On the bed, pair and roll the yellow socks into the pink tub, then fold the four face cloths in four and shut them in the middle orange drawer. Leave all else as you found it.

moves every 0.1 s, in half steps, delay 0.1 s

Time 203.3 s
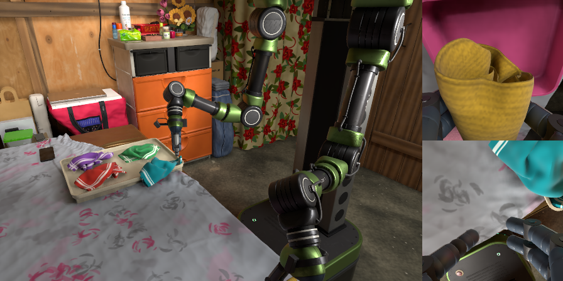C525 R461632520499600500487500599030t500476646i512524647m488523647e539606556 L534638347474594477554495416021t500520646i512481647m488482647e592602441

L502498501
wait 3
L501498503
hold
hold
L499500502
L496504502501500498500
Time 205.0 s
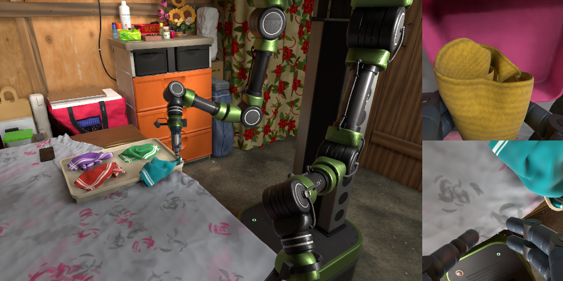C525 R461633520499600500487500599030t500476646i512524647m488523647e539606556 L532642347477595479556496417021t500520646i512481647m488482647e590601440

L496512502503498499500
L495512501503498499500
L495512501504498498500
L495512501
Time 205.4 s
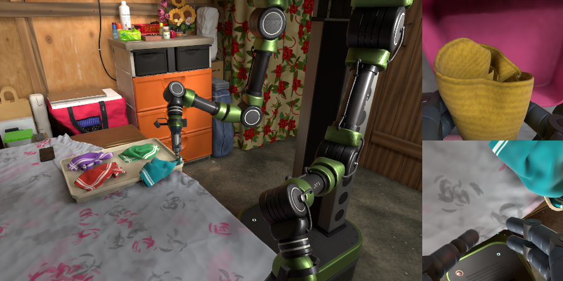C525 R461632520499600500487500599030t500476646i512524647m488523647e539606556 L531644347478596481557496418021t500520646i512481647m488482647e589600439

L497512501502496497500
L497514501
L497512501504496498500
L497514501
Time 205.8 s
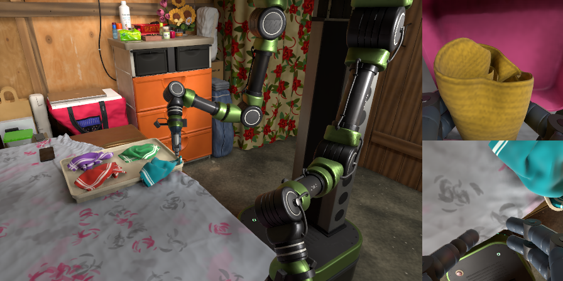C525 R461633520499600500487500599030t500476646i512524647m488523647e539606556 L530647347480596481558496419021t500520646i512481647m488482647e587600438

L497512501
L497512501503498499500
L497512501504498498500
L497512501
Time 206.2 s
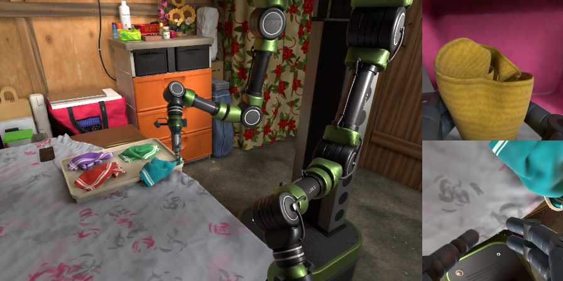C525 R461632520499600500487500599030t500476646i512524647m488523647e539606556 L530649347481597483559498419021t500520646i512481647m488482647e586599437

L497514501502498497500
L497514501
L498514499501498498500
L498514499504498498500
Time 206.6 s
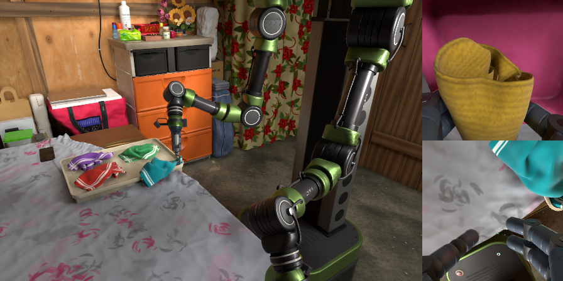C525 R461633520499600500487500599030t500476646i512524647m488523647e539606556 L529652347482597484560498420021t500520646i512481647m488482647e585598436

L500512500
L500512500504498498500
L500512500
L500512500504496498500
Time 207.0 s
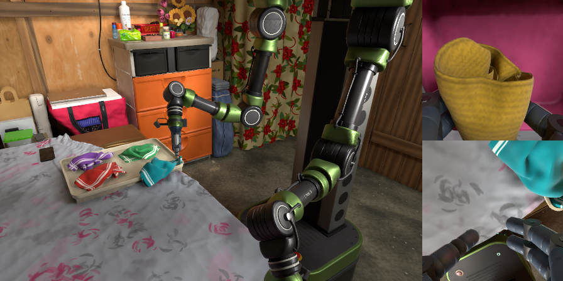C525 R461633520499600500487500599030t500476646i512524647m488523647e539606556 L529654347484598486560499420021t500520646i512481647m488482647e584597434

L500514500
L500514500
L500514500501498498500
L500512500501498498500
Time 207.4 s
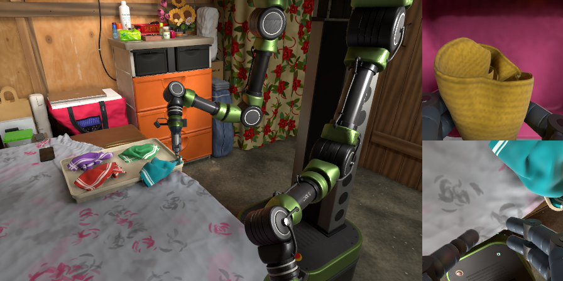C525 R461633520499600500487500599030t500476646i512524647m488523647e539606556 L529657347485598487562499421021t500520646i512481647m488482647e583597433

L500512500
L502514501501498498500
L503514499
L503514499503498499500
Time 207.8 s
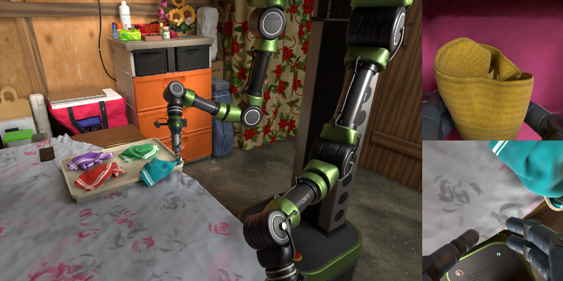C525 R461633520499600500487500599030t500476646i512524647m488523647e539606556 L529659347486598488562499422021t500520646i512481647m488482647e582596433

L504514498
L504512498
L504512498501498498500
L504512498
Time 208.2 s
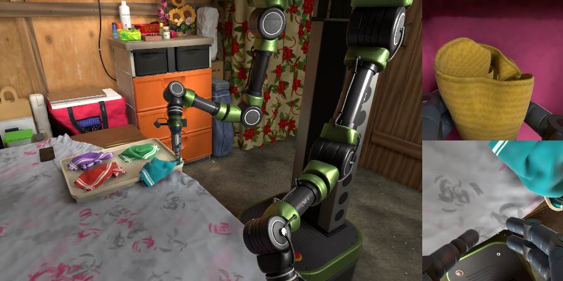C525 R461633520499600500487500599030t500476646i512524647m488523647e539606556 L529662346486598489563500422021t500520646i512481647m488482647e582596432

L504512498
L505514496501498498500
L505512496
L505512496
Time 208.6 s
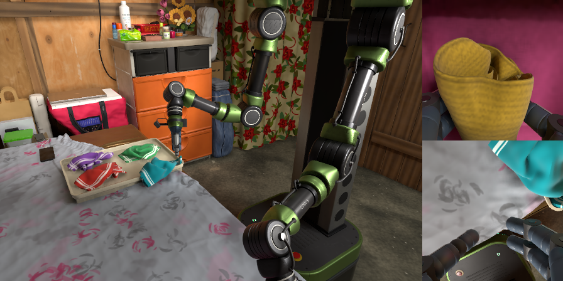C525 R461632520499600500487500599030t500476646i512524647m488523647e539606556 L530664346488599489564499423021t500520646i512481647m488482647e581595430

L507512497
L505512496
L506512494500498500500
L506512494
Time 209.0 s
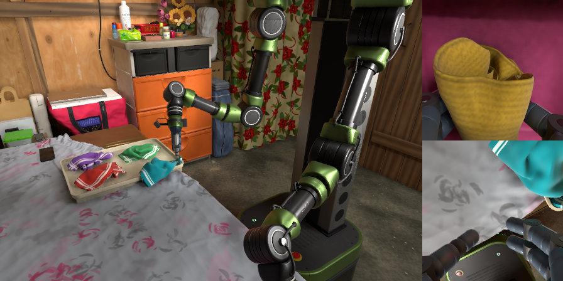C525 R461632520499600500487500599030t500476646i512524647m488523647e539606556 L531666345488599489564500423021t500520646i512481647m488482647e581594430

L506512494
L508512495
L506510494501500498500
L508510495
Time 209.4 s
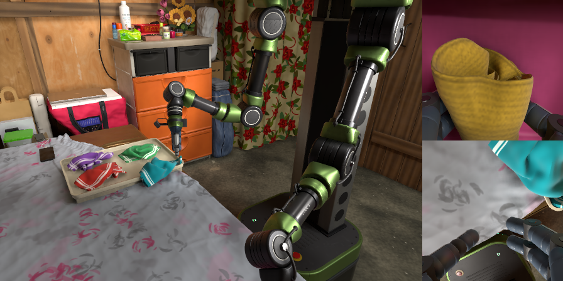C525 R461632520499600500487500599030t500476646i512524647m488523647e539606556 L532668344488599489565500424021t500520646i512481646m488482647e581594428

L509512494
L509514494500500500500
L501498503
L499500506
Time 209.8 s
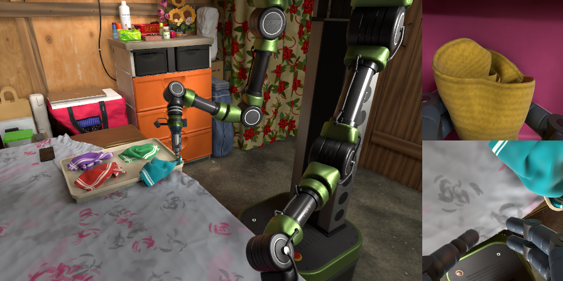C525 R461633520499600500487500599030t500476646i512524647m488523647e539606556 L532669343488599490565500424020t500519645i512482646m488482647e580593427

hold
hold
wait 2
L500502504
Lt500509502i500491502m500491502
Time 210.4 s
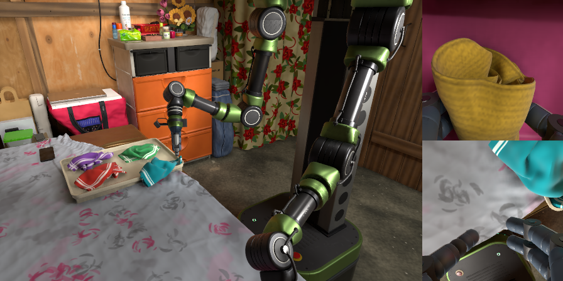C525 R461632520499600500487500599030t500476646i512524647m488523647e539606556 L532669343488599489565499424021t500520646i512481646m488482647e580593428

Lt500528503i500472503m500471503
L502502504t500542500i500460501m500461501
Lt500541498i500463498m500462498
Lt500532495i500465495
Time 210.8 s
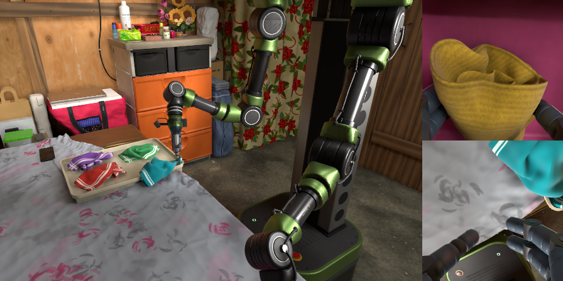C525 R461632520499600500487500599030t500476646i512524647m488523647e539606556 L532668344488599489565500424089t500556648i512450649m488449649e580593428

Lt500521494i500474493
Lt500504498i500484495
Lt500496501i500501500
Lt500492503i500508503
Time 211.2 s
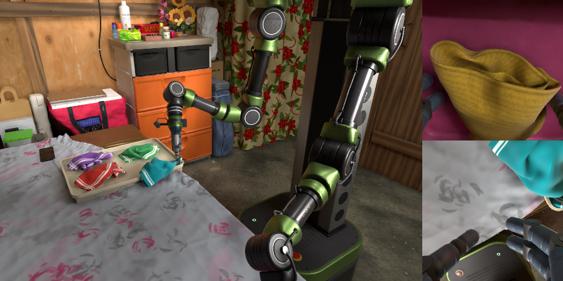C525 R461632520499600500487500599030t500476646i512524647m488523647e539606556 L532669344488599490565500424122t500570644i512427643m488437647e580594428

Lt500495502i500509503
Li500506502
Lt500499500
hold
hold
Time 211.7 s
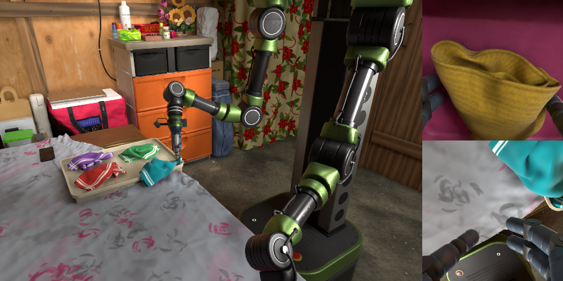C525 R461632520499600500487500599030t500476646i512524647m488523647e539606556 L532669344488599490565500424112t500565646i512436647m488437647e580594428

hold
hold
hold
hold
hold
hold
hold
hold
hold
hold
L500496500
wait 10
L501496503
L502488504
L502478504
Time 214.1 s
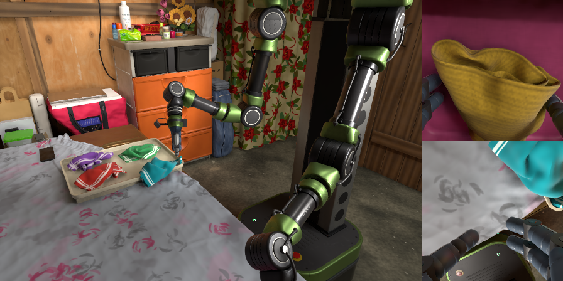C525 R461632520499600500487500599030t500476646i512524647m488523647e539606556 L532669344488599490565500424112t500565646i512436647m488437647e580594428

L505464503
L505452503
L507442504
L509436505
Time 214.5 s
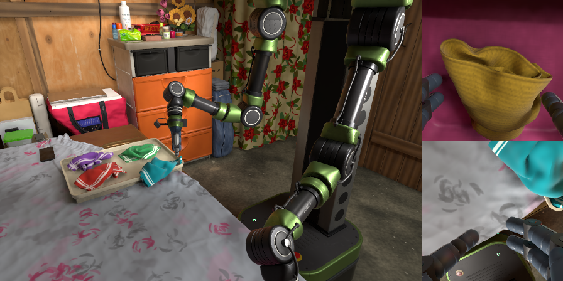C525 R461632520499600500487500599030t500476646i512524647m488523647e539606556 L532663344488599489565499424112t500565646i512436647m488437647e582595430

L510434506499502502500
L513430506497504505500
L516430505494506506500
L518432504494508506500
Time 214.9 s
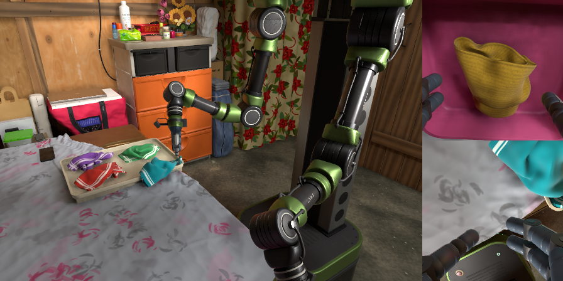C525 R461633520500600500487500599030t500476646i512524647m488523647e539606556 L534652345487598489564500423112t500565646i512436647m488437647e585597433

L518436504494508506500
L520440503494506506500
L517448503495504504500
L515458502497504505500
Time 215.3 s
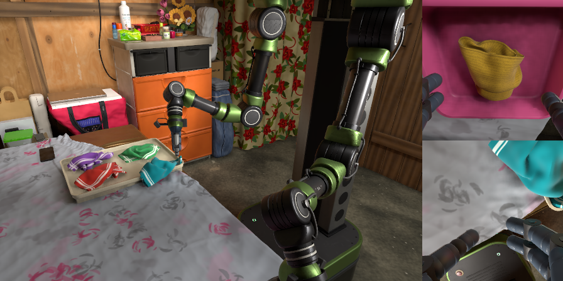C525 R461632520499600500487500599030t500476646i512524647m488523647e539606556 L537642345483597486561499420112t500565646i512436647m488437647e588599436

L510474504
L506486501499502502500
hold
hold
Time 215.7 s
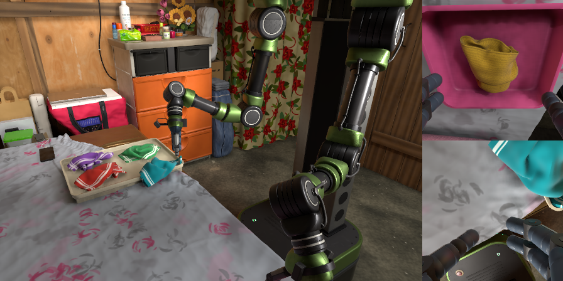C525 R461632520499600500487500599030t500476646i512524647m488523647e539606556 L538638346481597485559499419112t500565646i512436647m488437647e589600436

hold
R503498499501496503500t500497500i500503500m500503500 L500496504501496503500t500497500i500503500m500503500
R504498498500490507500t500493500i500506500m500507500 L499494509501492505500t500488500i500512500m500512500
R508496495502482513500 L498490515502486508500i500512500m500512500
R509496494504476516500 L497486520501484510500t500488500i500512500m500512500
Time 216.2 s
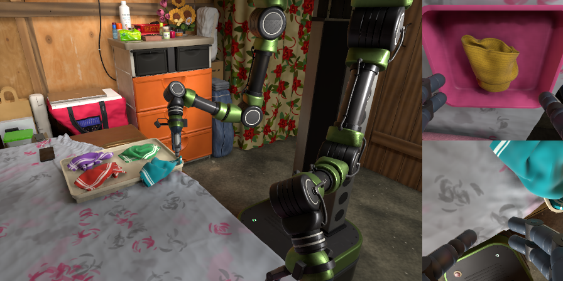C525 R462632519496600500483499599040t500471646i512528647m488528647e540606556 L538637347480597485562501422095t500556646i512445647m488445647e589600437

R512496491505470519500 L497484524502480513500t500489500i500512500m500512500
R512496491505468522500 L497484528502478515500t500488500i500512500m500512500
R514496492504466524500 L497484531504476516500t500488500i500512500m500512500
R515496491504464524500 L496484533504476516500t500488500i500512500m500512500
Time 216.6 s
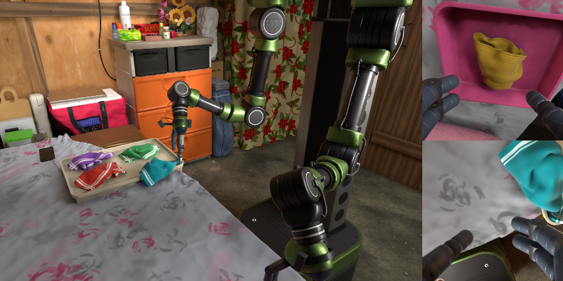C525 R463632518484599501467494594044t500469646i512529647m488530647e543606556 L537635351474595483571506430068t500543646i512458647m488458647e590601439

R515496491504464524500 L496484533504476516500t500497500i500503500m500503500
R515498491505464522500 L498484534502474515500t500487498i500510499m500510499
R515498491505466522500 L498484534502474515500t500499500i500501500m500501500
R515498491505466522500 L498484534502474515500t500488498i500509499m500509499
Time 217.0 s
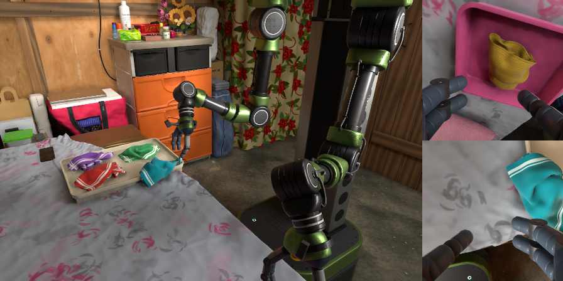C525 R465631516472596499450486585044t500469646i512529647m488530647e548607558 L536633356468593480579514440049t500533645i512466646m488467646e592602442

R515498491504466524500 L500486535504476516500t500501500i500501500m500500501
R518500490504464524500 L499486537504476516500t500501500
R518498490504464524500 L499486537504476516500m500498500
R518500490503464523500 L498486538504476516500
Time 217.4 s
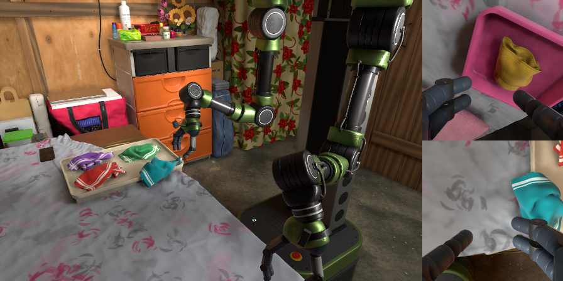C525 R467631514460591495437476574044t500469646i512529647m488530647e554607560 L535630361463590477585523452048t500533645i512468646m488468647e594603446

R518500490503466523500 L500488538502476515500
R517500492504466524500 L499488539502476515500m500499500
R517500492505466522500 L499488539505476515500
R518500490505464522500 L499488539504476516500
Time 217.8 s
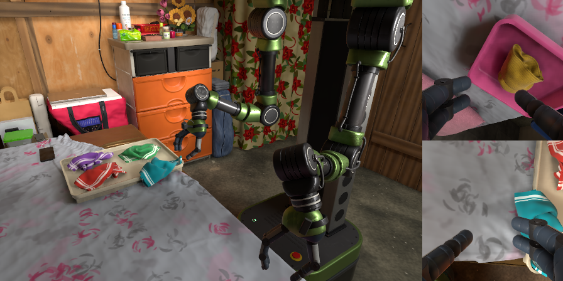C525 R470631513450586488427466560044t500469646i512529647m488530647e559607562 L535628367459587472588531464049t500534645i512468646m488467646e597604449

R518500490509466520500 L501488540507474519500
R518500490513466517500 L501490540510472522500
R518500490518468513500 L500488542513472524500
R519500488519468511500 L502490543515472525500
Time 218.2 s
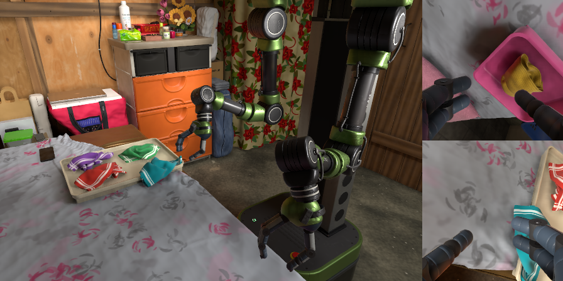C525 R472631511444581483422455543044t500469646i512529647m488530647e563606564 L535627374453583469588542480049t500534645i512468646m488467646e600605453

R519502488522470511500 L502488543515472525500
R519502488522470511500 L503490544515472525500
R522504487522470511500 L504490547514472527500
R522504487522468511500 L504492547516472528500
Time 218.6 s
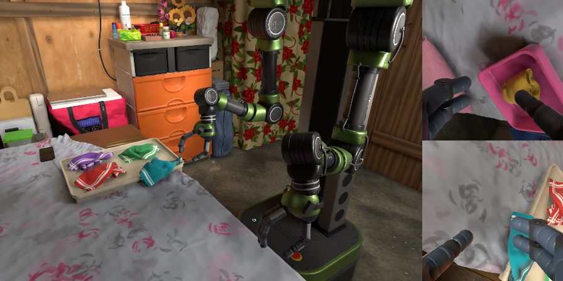C525 R475632509442580483419446523044t500469646i512529647m488530647e563606565 L535625381447578468583556497049t500534645i512468646m488467646e603606457

R523504489522468511500 L505492550516472528500
R522504487522468511500 L505492550516470528500
R523504489522470511500 L505492550514470527500
R523504489522470511500 L505492550514472527500
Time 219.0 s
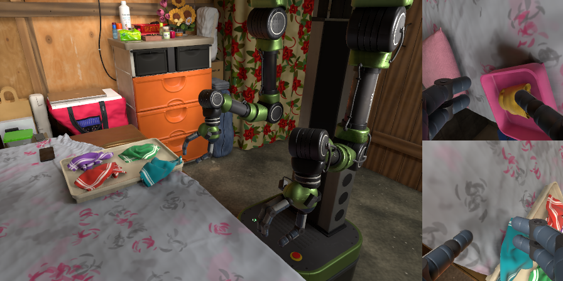C525 R479632507440578482420440502044t500469646i512529647m488530647e563606567 L535624389440572464572568515049t500534645i512468646m488467646e609607464

R523506489520472510500 L505492550515474525500
R522506490518472509500 L506494548514476523500
R519504493516476508500 L504494540511478521500
R515504495513482506500 L505496531508484517500
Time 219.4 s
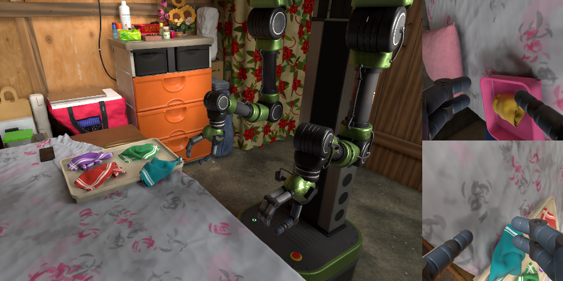C525 R482633505439577481425436483044t500469646i512529647m488530647e563606569 L535623396437566460559575530049t500534645i512468646m488467646e615607470

R509502496 L504496521507490511500
R505500499503494502500
R503498499502498501500
hold
